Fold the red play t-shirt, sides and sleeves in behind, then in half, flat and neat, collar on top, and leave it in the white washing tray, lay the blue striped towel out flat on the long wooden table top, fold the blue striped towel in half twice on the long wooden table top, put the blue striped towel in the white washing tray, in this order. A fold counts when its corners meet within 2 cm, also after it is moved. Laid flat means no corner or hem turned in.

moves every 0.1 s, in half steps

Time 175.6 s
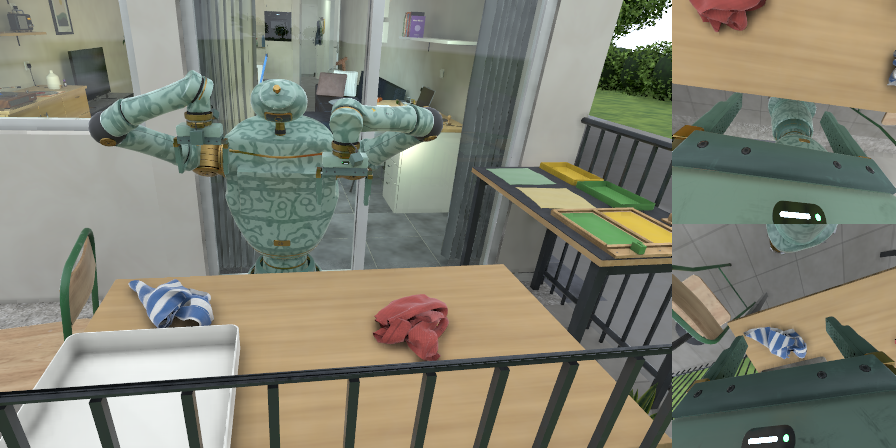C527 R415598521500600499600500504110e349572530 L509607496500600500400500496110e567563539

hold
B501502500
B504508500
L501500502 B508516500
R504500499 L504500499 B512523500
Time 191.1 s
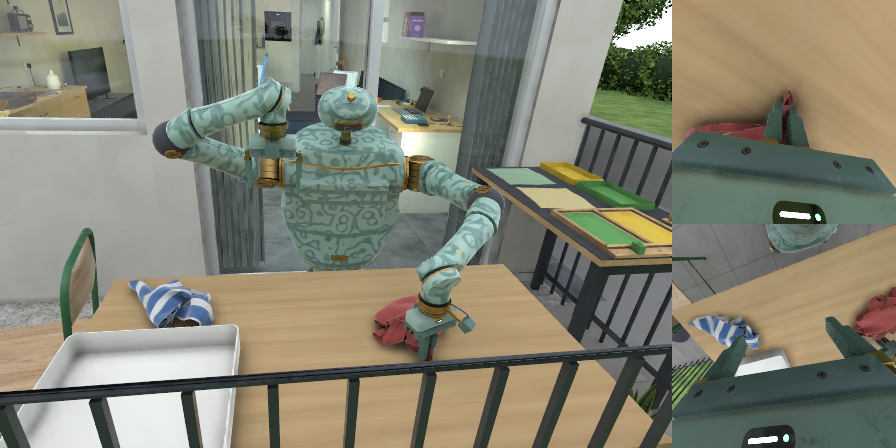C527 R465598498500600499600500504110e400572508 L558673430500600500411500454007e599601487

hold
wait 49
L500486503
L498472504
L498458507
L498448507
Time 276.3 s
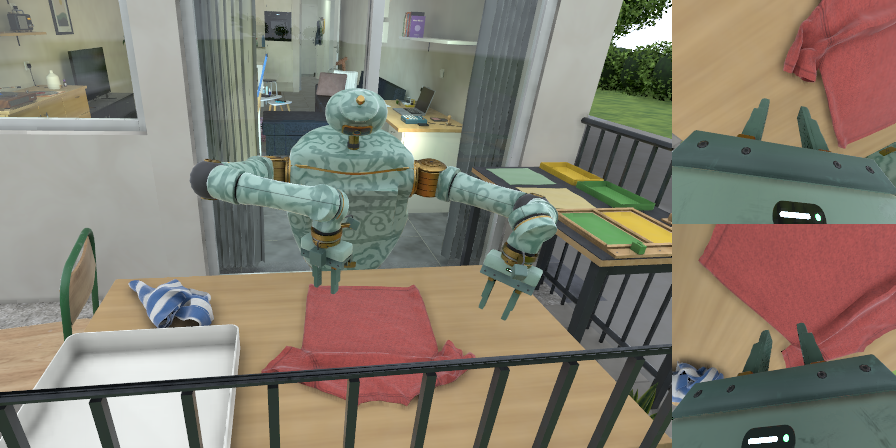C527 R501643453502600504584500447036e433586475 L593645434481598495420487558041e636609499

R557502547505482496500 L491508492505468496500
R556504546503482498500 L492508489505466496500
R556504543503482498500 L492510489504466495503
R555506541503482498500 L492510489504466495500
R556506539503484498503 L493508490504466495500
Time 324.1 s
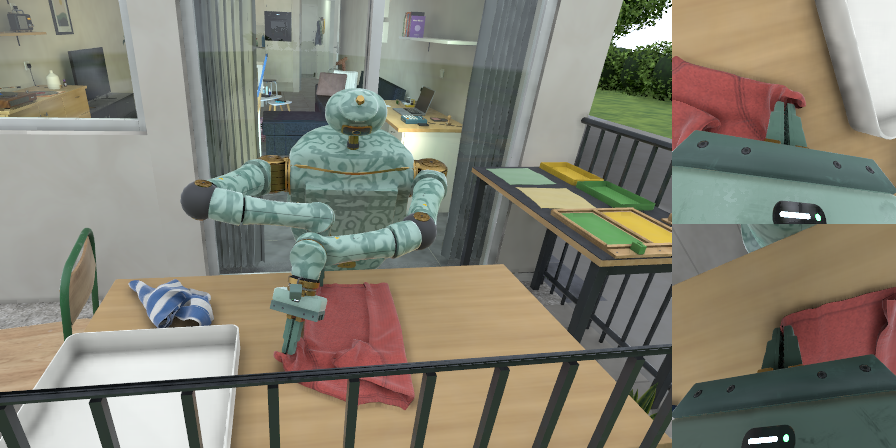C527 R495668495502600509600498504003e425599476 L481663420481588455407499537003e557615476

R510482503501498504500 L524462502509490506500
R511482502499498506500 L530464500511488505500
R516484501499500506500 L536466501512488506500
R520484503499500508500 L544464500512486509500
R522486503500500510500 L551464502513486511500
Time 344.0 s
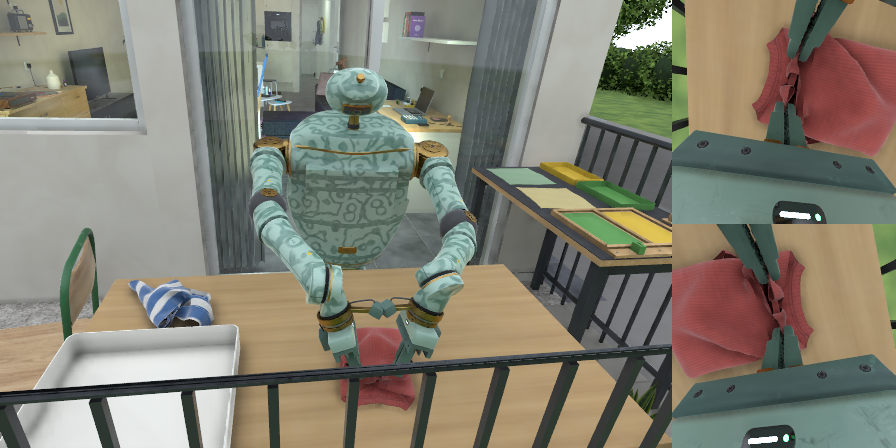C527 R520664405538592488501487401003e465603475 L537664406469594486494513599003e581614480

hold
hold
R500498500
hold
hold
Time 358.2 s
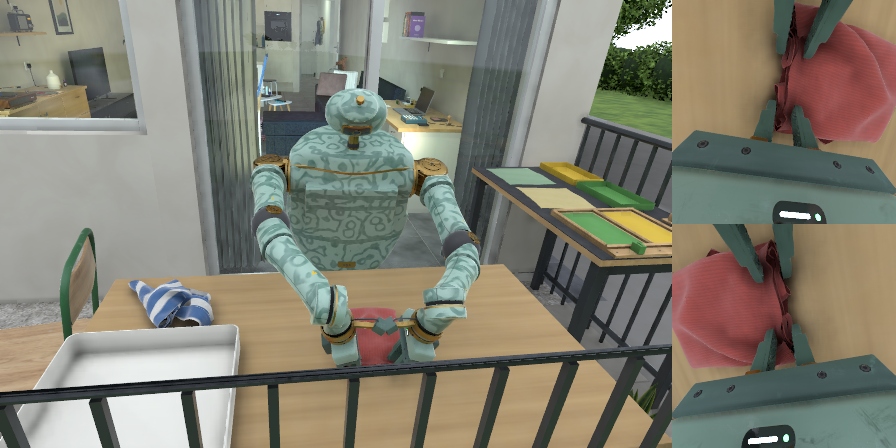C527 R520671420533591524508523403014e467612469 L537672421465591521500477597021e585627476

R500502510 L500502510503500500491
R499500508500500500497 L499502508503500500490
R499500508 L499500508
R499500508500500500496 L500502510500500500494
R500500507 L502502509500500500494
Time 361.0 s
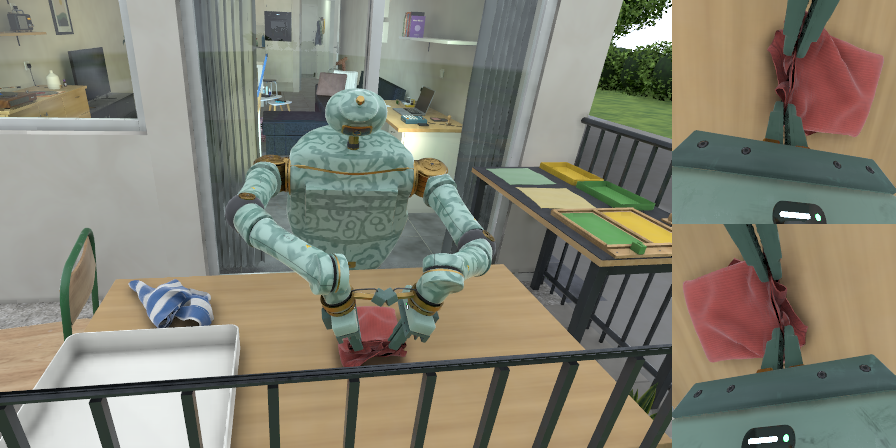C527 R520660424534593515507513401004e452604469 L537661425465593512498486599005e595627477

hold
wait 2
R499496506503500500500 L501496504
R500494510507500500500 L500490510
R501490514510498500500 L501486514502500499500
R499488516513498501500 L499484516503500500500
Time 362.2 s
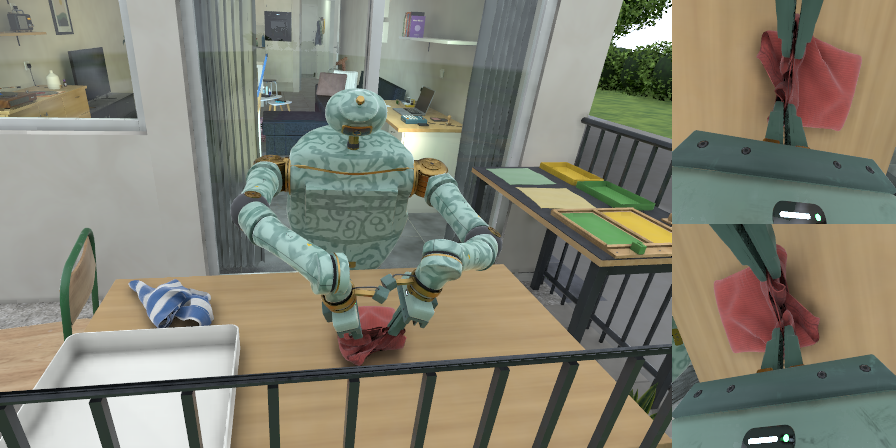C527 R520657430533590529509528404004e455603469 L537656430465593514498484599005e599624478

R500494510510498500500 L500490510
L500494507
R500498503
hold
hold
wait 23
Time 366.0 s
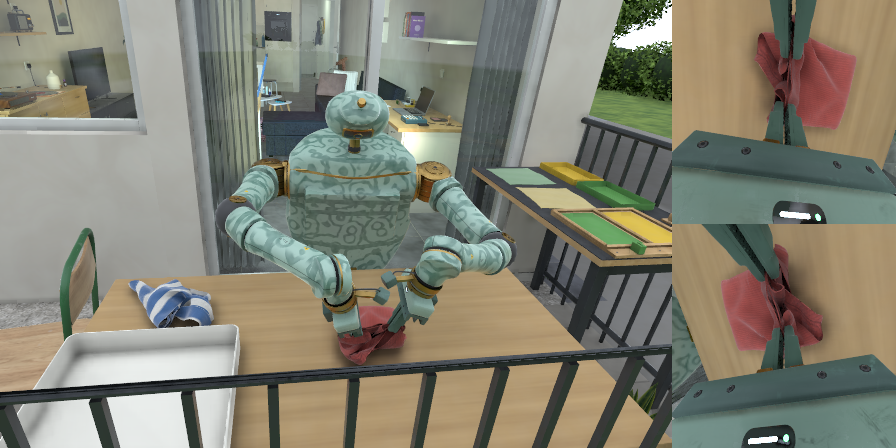C527 R520656431532588535510533406004e448603461 L537655432465593515498483599005e606625472

hold
hold
hold
R499500496502500499510
R500502493503500500522
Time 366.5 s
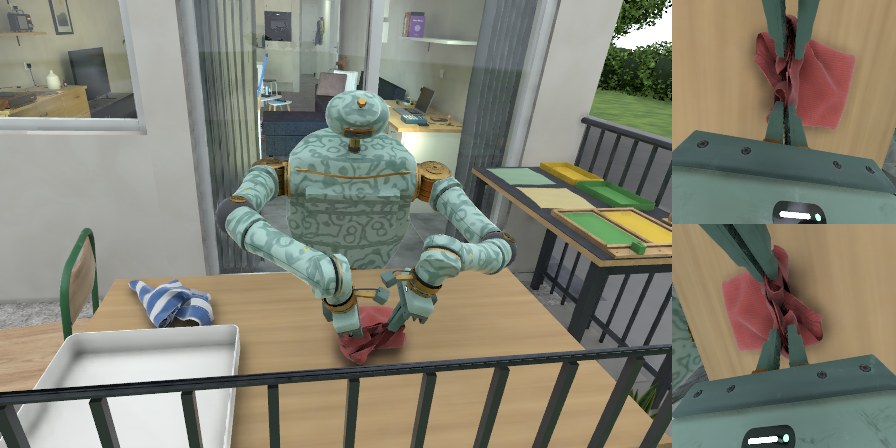C527 R520656431532588535510534406012e449603461 L537655432465593515498483599005e606625472

R499504488503500500500
R499506486503498500514
R500508483503498500500
R500508483503500500508
R501510484
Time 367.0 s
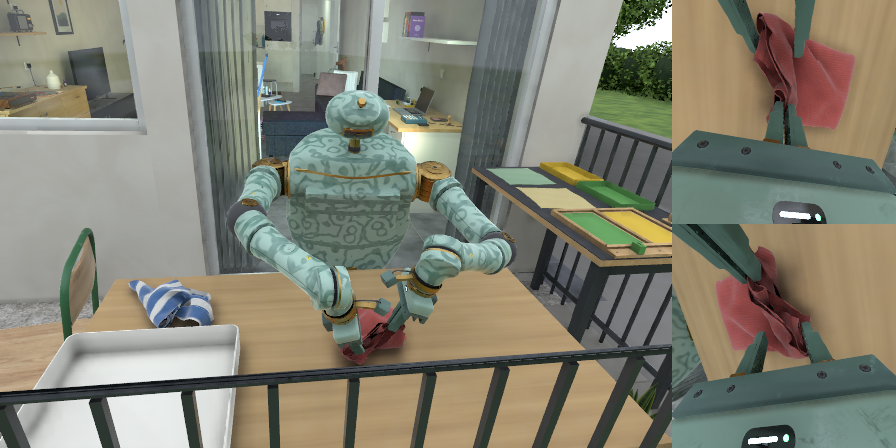C527 R520658426532587538510537408048e455604460 L537654432465593515498483599005e606625472

R499512486500500500509
R499514486
R502514486498500501509
R502514489
R501514492
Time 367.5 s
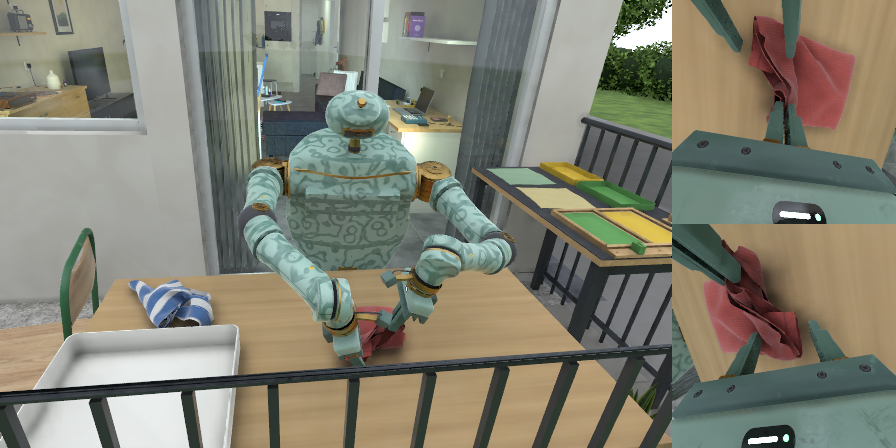C527 R520662422532587538510537408066e460607460 L537654432465593515498483599005e606625472

R501514494
R499512496
R500512497
R500512500
R500510500
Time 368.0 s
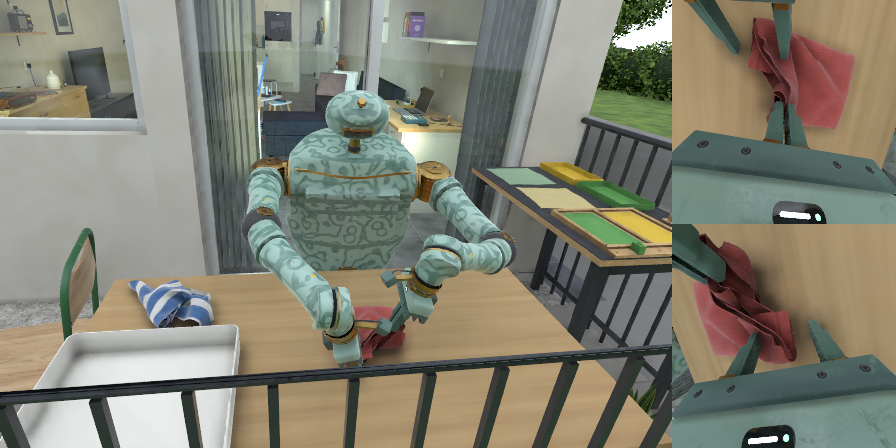C527 R520666421532587538510537407066e463609460 L537654432465593515498483599005e606625472

R499508498
R499506498
R500506500
hold
hold
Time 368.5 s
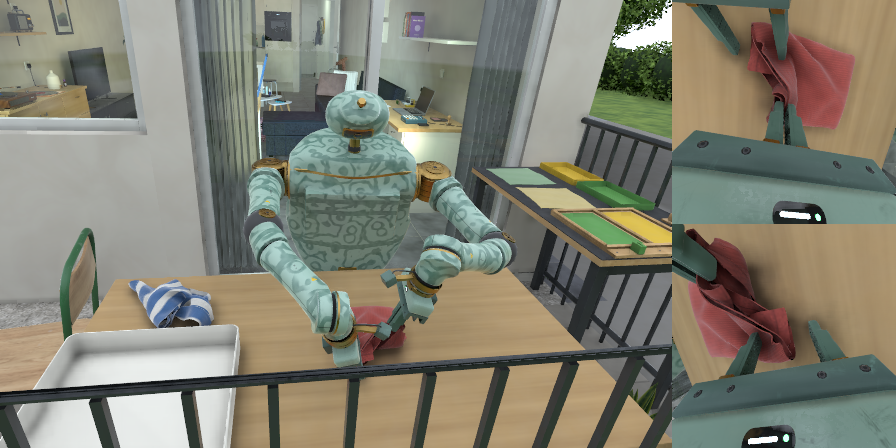C527 R520667421532587538510537407066e464610460 L537654432465593515498483599005e606625472

hold
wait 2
R499498506503500500492
R500500510507498500484
R500502510507498500500
R501502512507498500492
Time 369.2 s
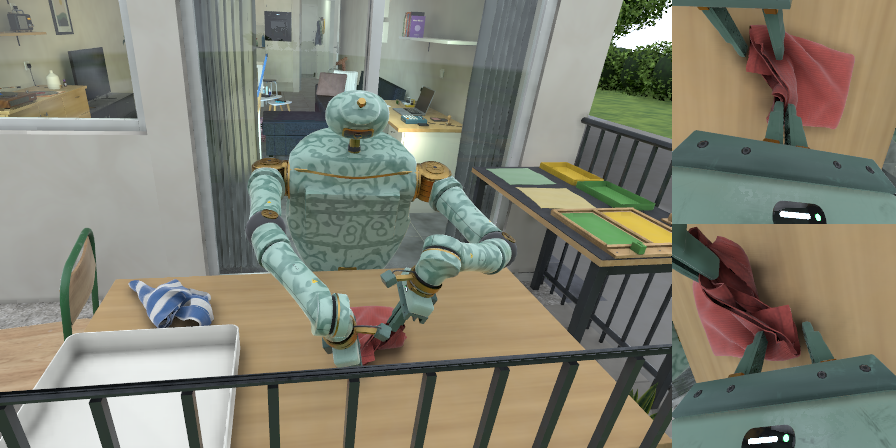C527 R520668422532586541511540409050e465611461 L537654432465593515498483599005e606625472

R498500511507500500500
R498500511507498500490
R498500511507498500490
R500502510506500501490
R500500510503500500490
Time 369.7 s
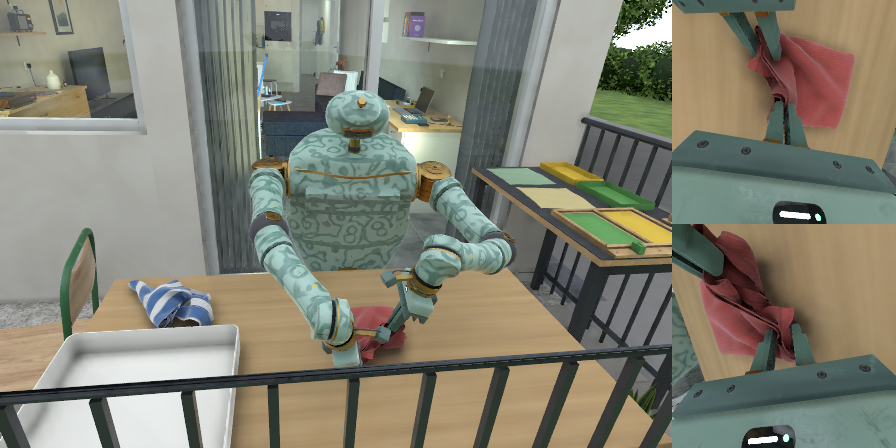C527 R520668425531583547512546412022e467612461 L537654432465593515498483599005e606625472

R497498510500500500493
R497494510497500500500
R499492508496500501492
R499490508494500499492
R499490508493502500500
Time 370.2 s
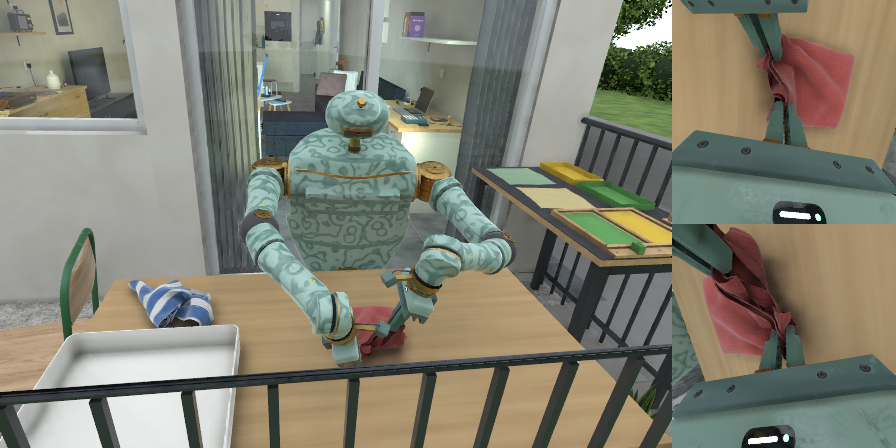C527 R519667427531584545512544411007e460610460 L537654432465593515498483599005e606625472

R499492506490502500500
R501492504490502500500
R500494503493502500500
R498496501494500499500
R501496502
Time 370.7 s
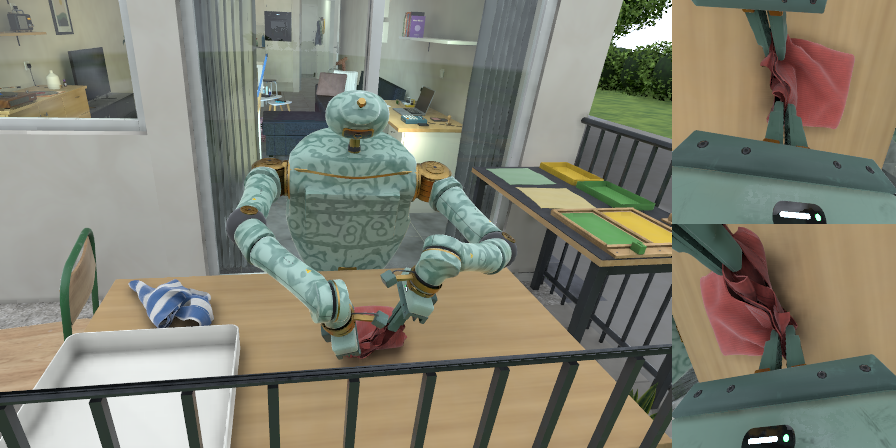C527 R519666428532587538510537408007e454609460 L537654432465593515498483599005e606625472

hold
hold
hold
R498492504498502501500 L500494503
R499482508496502501500 L499490506497500500500
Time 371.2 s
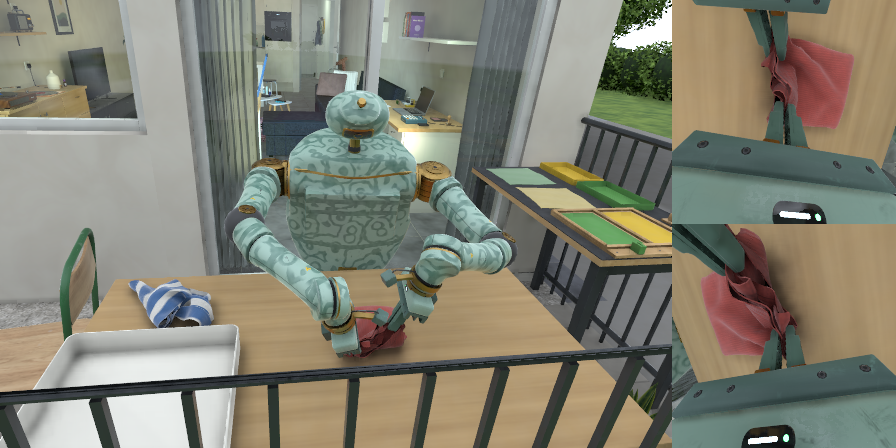C527 R519664428532587537510536407007e453608460 L537654432465593515498483599005e606625472

R498474511494500499500 L500486510
R498470514492500499500 L500484510497500500500
R496466515490502500500 L502484509497500500500
R496464515490502500500 L500482510496500501500
R496462515492502499500 L500480510496500501500
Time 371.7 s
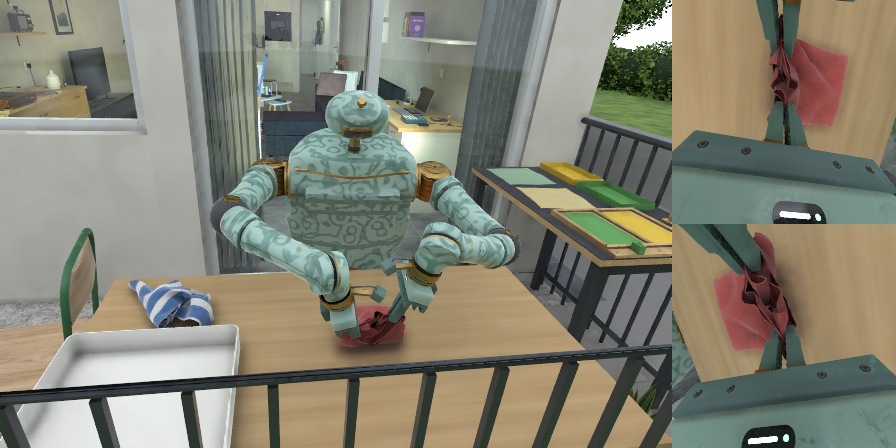C527 R518656432532590529509528404007e445603461 L537650435465593512498487599005e608623472

R497462517492502499500 L500482510
R498464514492502499500 L500484510497500500500
R498468514493502500500 L500484510
R498474511493500500500 L500486507497500500500
R499480508496500501500 L499490506
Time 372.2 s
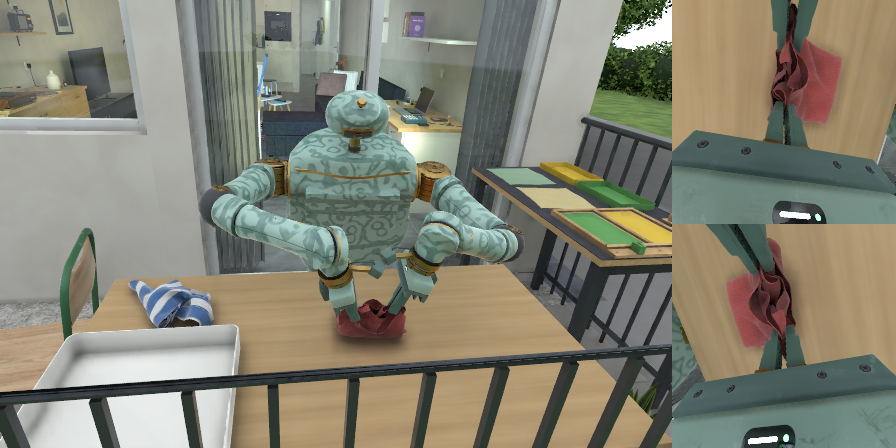C527 R518648435533592522508521402007e439598463 L537646437466593510498489599005e610621472

R499490506 L500494503498498501500
R500496503
hold
hold
hold
R500488507494500499500 L500490507496500501500
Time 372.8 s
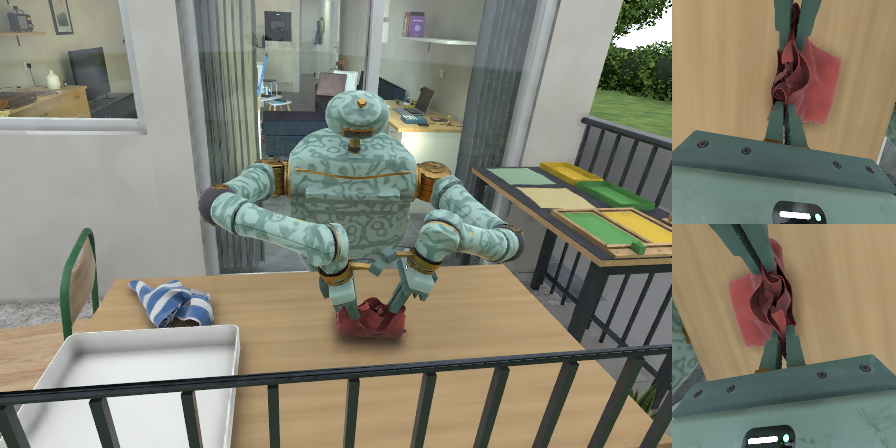C527 R518647435533592522507521402007e439597463 L537646437465593509497490599005e610621473

R498476514490502500500 L501480514493500500500
R497466520487502502500 L501470519491498502500
R497462522485502503500 L503464520490498503500
R497458520482502503500 L503460520487498502500
R497454520481502504500 L501458519487498502500
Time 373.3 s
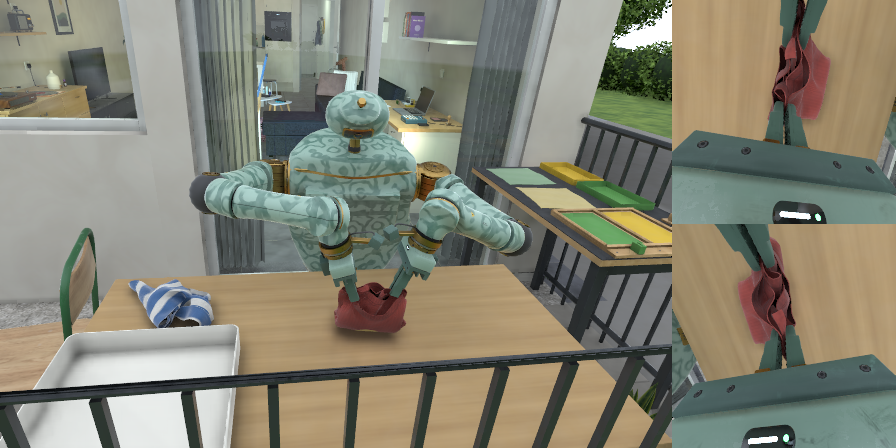C527 R517638440531595508505507400007e434591465 L538637442464593499496500600005e615617474

R496454515481504504500 L501458514487498502500
R499454508482504503500 L502458509487498502500
R500452503482502503500 L500456503486498501500
R500452497481502504500 L499456498486496501500e499482498
R501452494479502505500 L499454496484496502500
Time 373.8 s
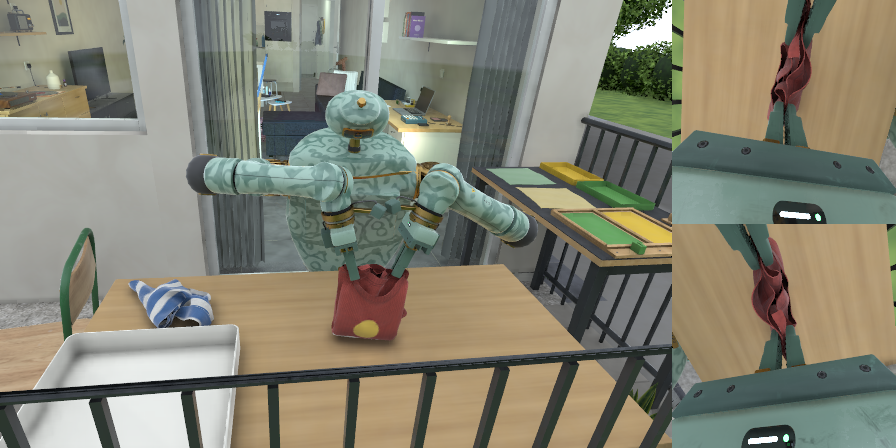C527 R516626441528596490502489401007e432581469 L538625442462592486493513599005e617611475

R500452493479504505500 L500456493483498500500
R500454493482504503500 L501456492483498500500
R501458492484502502500 L500460490486498501500
R500462490487502502500 L499464488488496501500
R501466487488502504500 L501466487488498501500
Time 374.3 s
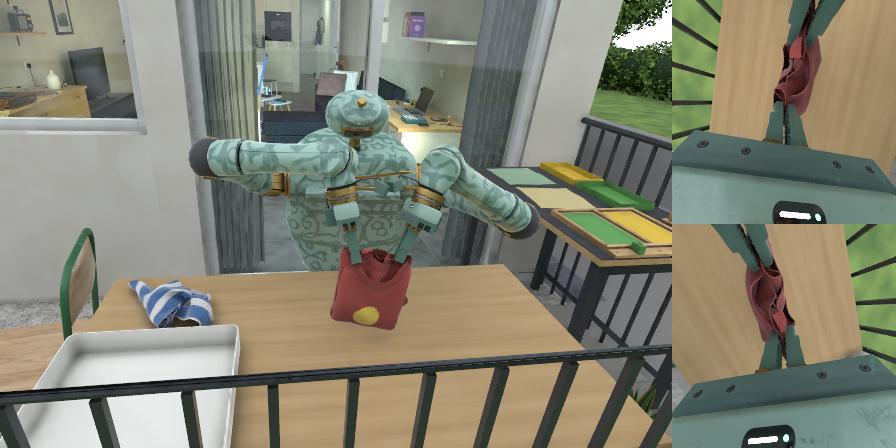C527 R516615439524594475500474403007e434573472 L538615440462589473491525596005e616606474

R500468483490500503500 L500468483488498501500
R501470477490500503500 L502470479490498503500
R501472474491502502500 L501472474491498502500
R501472474491502502500 L501472474491498502500
R499476476493502500500 L501474474493498500500
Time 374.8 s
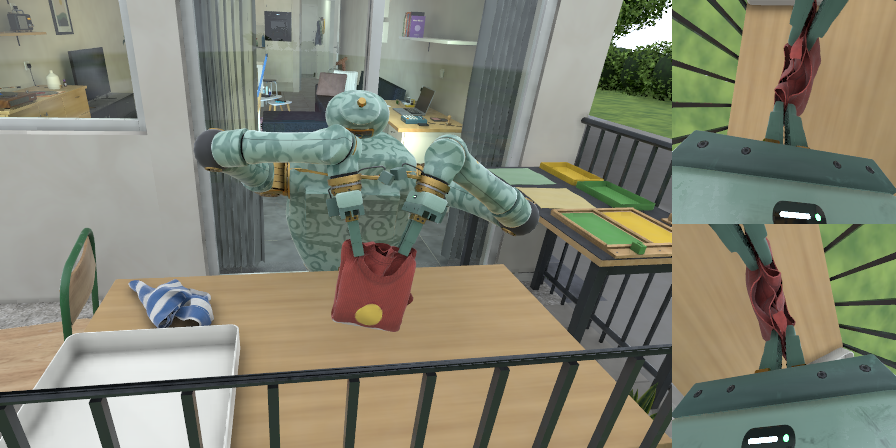C527 R517607432522592467500466406007e436568473 L538608433462586465489533594005e615602474

R501480477493500500500 L501478477493498500500
R501482482493500500500 L500484483493500500500
R501486487 L501486487
R500492493
L502496499498498501500
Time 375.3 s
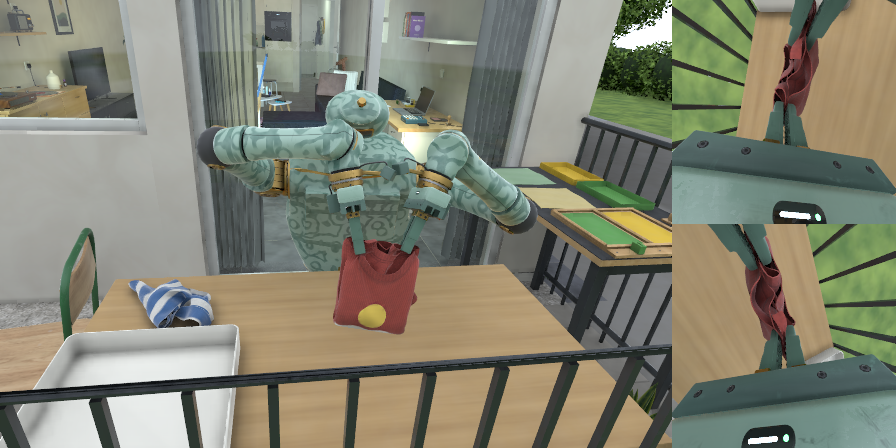C527 R517604428522591464500463407007e438567473 L538604429462584462489536593005e613601473

L500498500
R500498503
hold
hold
hold
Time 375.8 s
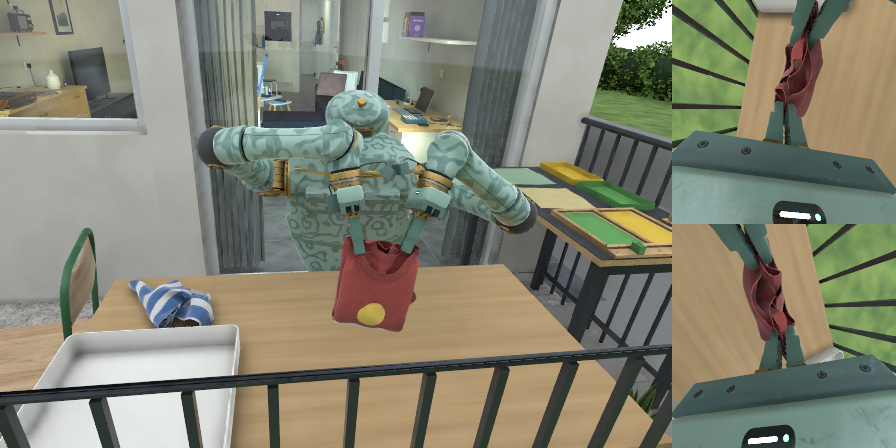C527 R517604428522591464500463407007e438567473 L538604429462584462488536592005e613601473

L500498503
hold
hold
hold
hold
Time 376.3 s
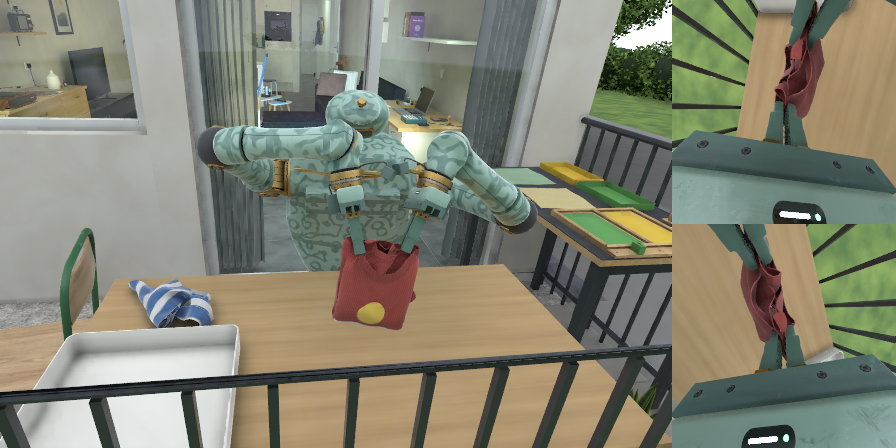C527 R517604428522591464500463407007e438567473 L538604429462584462488536592005e613601473

hold
hold
hold
hold
hold
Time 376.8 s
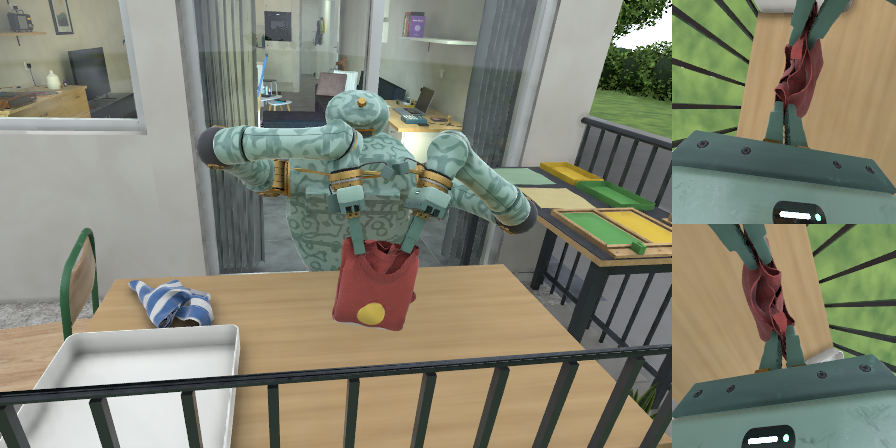C527 R517604428522591464500463407007e438567473 L538604429462584462488536592005e613601473

hold
hold
hold
hold
hold
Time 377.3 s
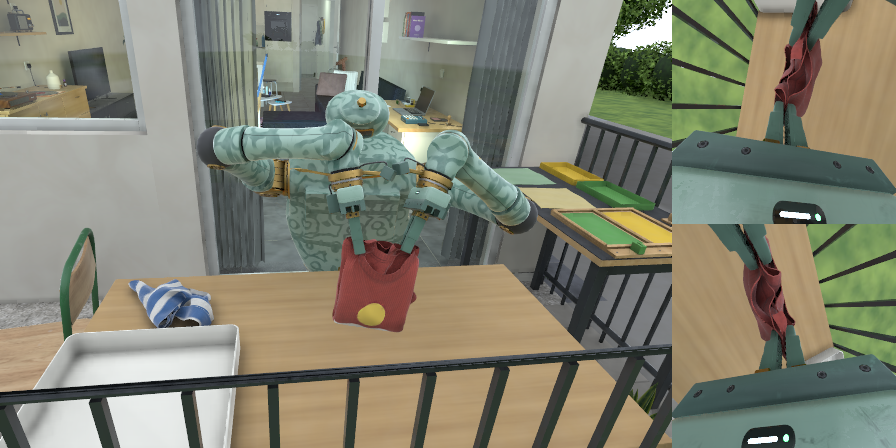C527 R517604428522591464500463407007e438567473 L538604429462584462488536592005e613601473

hold
hold
hold
hold
hold
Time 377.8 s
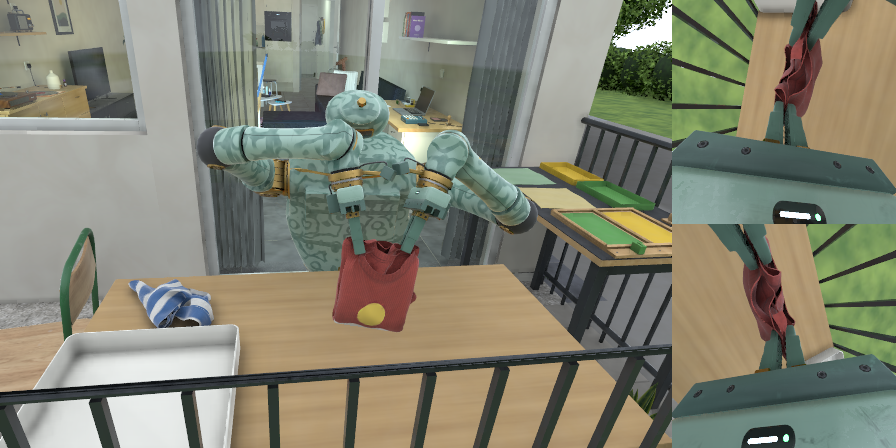C527 R517604428522591464500463407007e438567473 L538604429462584462488536592005e613601473

hold
hold
hold
hold
hold
hold
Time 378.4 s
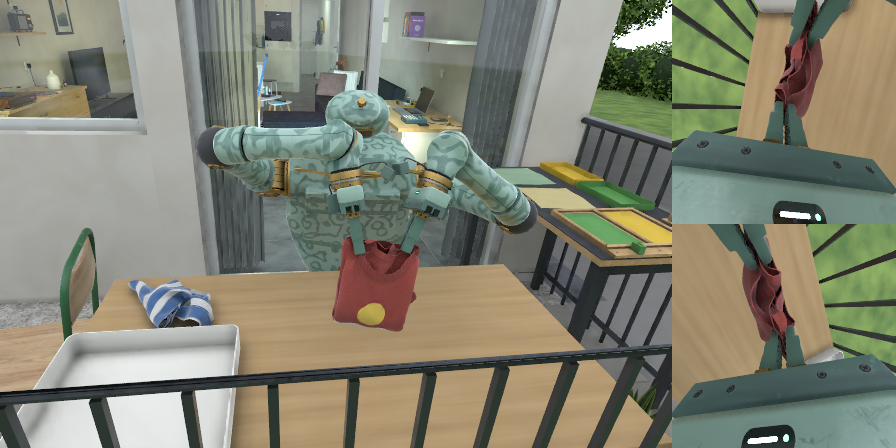C527 R517604428522591464500463407007e438567473 L538604429462584462488536592005e613601473

hold
hold
R501492492496500501500 L500492493497500500500e492504496
R501486482494500502500 L500486483494498499500
R500482473494500502500 L501482474493496500500
R501480467491500502500 L504478468493496500500
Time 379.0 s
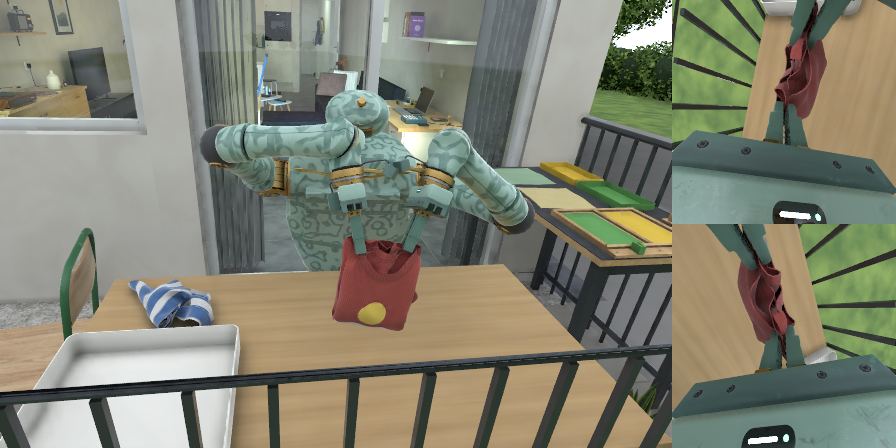C527 R517602424521590461500460408007e440566473 L538601425462583459486539591005e611601472

R503476463488500501500 L501476464491496502500
R500474460488500501500 L500474463491496502500
R500474463490498503500 L501476464490496500500
R500476466490498503500 L502478466490496500500
R500480473491500502500 L503482473491496502500
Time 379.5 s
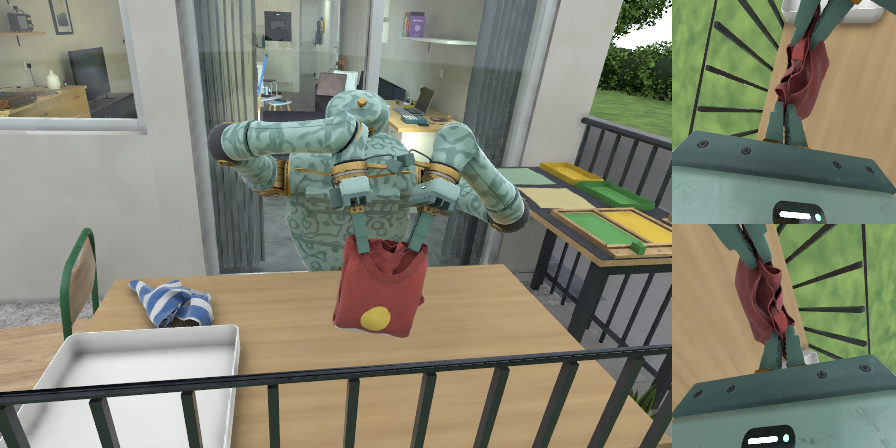C527 R517596414520586453502452413007e444565473 L539596415463579452483546587005e607599470

R502486479493500500500 L501484482
R502492489 L500490490
hold
hold
R500498503
